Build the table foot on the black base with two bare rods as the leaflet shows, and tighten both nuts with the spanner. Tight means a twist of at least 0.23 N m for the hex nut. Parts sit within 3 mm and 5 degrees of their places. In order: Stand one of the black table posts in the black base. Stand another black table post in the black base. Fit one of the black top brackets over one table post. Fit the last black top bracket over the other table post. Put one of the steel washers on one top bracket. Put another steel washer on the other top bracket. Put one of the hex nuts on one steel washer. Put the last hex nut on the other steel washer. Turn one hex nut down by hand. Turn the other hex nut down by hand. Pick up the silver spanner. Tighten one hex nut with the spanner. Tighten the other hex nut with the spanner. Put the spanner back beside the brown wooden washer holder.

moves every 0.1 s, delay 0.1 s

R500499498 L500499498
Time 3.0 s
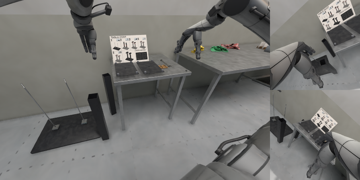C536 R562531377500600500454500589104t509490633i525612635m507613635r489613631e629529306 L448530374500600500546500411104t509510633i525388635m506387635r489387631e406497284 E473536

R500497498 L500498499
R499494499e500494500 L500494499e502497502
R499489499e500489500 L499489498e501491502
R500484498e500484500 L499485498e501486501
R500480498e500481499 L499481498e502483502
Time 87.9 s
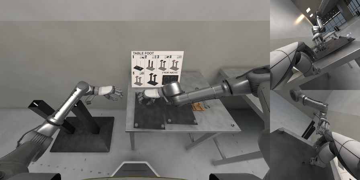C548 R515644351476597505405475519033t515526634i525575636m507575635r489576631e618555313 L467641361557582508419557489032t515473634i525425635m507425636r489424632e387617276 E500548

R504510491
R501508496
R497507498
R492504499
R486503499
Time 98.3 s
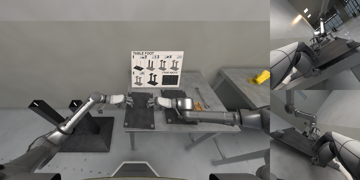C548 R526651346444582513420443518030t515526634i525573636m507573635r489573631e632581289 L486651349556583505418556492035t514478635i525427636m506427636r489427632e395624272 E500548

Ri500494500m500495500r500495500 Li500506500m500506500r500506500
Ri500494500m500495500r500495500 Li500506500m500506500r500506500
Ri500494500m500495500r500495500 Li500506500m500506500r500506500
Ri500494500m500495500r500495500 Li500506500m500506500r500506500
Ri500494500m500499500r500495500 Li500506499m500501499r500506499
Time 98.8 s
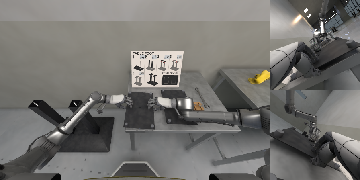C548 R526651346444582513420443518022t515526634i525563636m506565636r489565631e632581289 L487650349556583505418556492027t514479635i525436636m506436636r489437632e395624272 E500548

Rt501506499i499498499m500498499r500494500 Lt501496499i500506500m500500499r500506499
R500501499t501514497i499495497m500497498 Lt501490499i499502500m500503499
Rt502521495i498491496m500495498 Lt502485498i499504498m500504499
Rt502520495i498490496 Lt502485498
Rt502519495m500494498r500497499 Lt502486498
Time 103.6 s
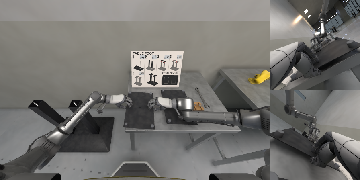C548 R526650346443581513421441518018t515528634i525560635m506563635r489557631e632581288 L487650349557582506418557493023t514479635i525442635m507439635r489445631e395624272 E500548

R499495500t499519495 L503497498t502486498
R499491500t499519495 L503492498t502486498
R499486499t499519495 L503485498t502486498
R498476498t499519495i499496499m500498499r500499499 L503476498t502484497i500501499m500501500
R497468498t499519494i499497499r500502500 L502467498t502483497i500502499
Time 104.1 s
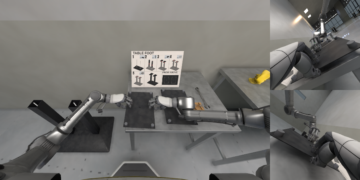C548 R526647346443582513421442519016t515528634i525558634m506561634r489555630e633579287 L487647348557582505418557492021t513480635i524444634m507441634r489445631e394624271 E500548

R496467499t499519495 L501467498t502482496
R496471499t499520495r499500500 L502471498t502480496m500501499
R497480499t499520494m500501500r500499500 L502480499t502480496i499502499
Rt499520494 L502489499t502479496m500501499
Rt499520494 Lt502478495i499502499m500501500
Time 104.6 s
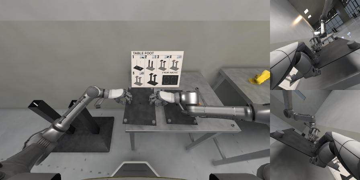C548 R527635346444582513420442519016t515527634i524558634m506561634r489556630e636571288 L487635349557582505418557492017t514478635i524447633m507443633r489445631e391621274 E500548

R496496499t499520495i500498500m500498499 Lt502477495i500502499
Rt499520495 Lt502476495m500501500
Rt499521495i500499500 Lt502476494i500503499 B500502500
Rt499521495 Lt503475494 B500506500
Rt499521494i500501500 Lt502476494m500501499 B500512500
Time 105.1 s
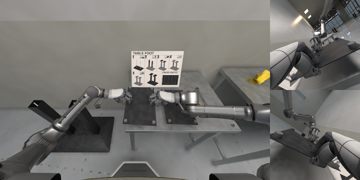C548 R526635346444582513421442519016t514526634i524557634m506559633r489555630e636571288 L487635349557582505418557492015t514477635i524448632m507444634r489445631e391621274 E500548

Rt499522494 Lt502476494 B499518500
Rt499522494r500501500 Lt502476495 B499524500
Rt499521494 L501496497t502476494 B499529500
Rt499521494r499500500 Lt502476495 B499534500
Rt499521494r500499500 Lt502476495 B499538500
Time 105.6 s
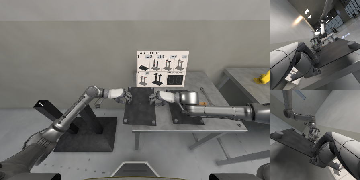C548 R526635346444582513420442519016t515526634i524558634m506559633r489556630e637571288 L487635348557582505418557492015t514477635i524448633m507445633r489445631e392621274 E500548

Rt499521494 Lt503476495 B499543500
Rt499521494 Lt503476494 B498548500
Rt499521494 Lt503476494 B498552500
Rt499521494 Lt503476494 B498556499
Rt499521494 Lt503476494 B498560499
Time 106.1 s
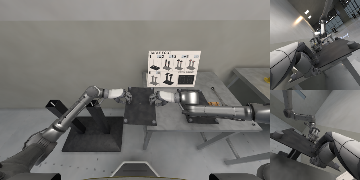C548 R526635346444582513420442519017t515526634i524558634m506559633r489555630e639571288 L487635348557582505418557492015t514477635i524448633m507445633r489445631e394621274 E500548

Rt499521494 Lt503476494 B498563500
R495495499t499522494 Lt503476494 B498565500
Rt499522494 Lt503476494 B498568500
Rt499522494 Lt503476494 B498570500
Rt499522494 Lt503477494 B497572500
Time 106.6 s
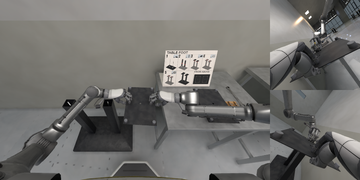C548 R526635346444582513421442519017t515526634i524558634m506559633r489555630e639571288 L487635348557582505418557492014t514477635i524448633m507445633r489445631e395621274 E500548

Rt499522494 Lt503477494 B497573500
Rt499522494 Lt503476494 B498574500
Rt499522494 Lt503476494 B498574500
Rt499522494 Lt503476494 B498575500
Rt499522494 Lt503476494 B497574500
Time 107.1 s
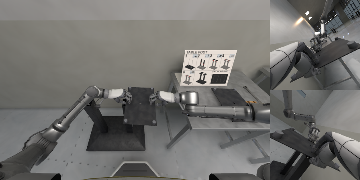C548 R526635346444582513421442519017t515526634i524558634m506559633r489555630e640571288 L487635348557582505418557492015t514477635i524448633m507445633r489445631e395621274 E500548

Rt499522494 Lt503476494 B497573499
Rt499522494 Lt503476494 B498571499
Rt499522495 Lt503476494 B498569500
Rt499522495 Lt503476494 B498567500
Rt499522495m500499500 Lt503476494 B498565500
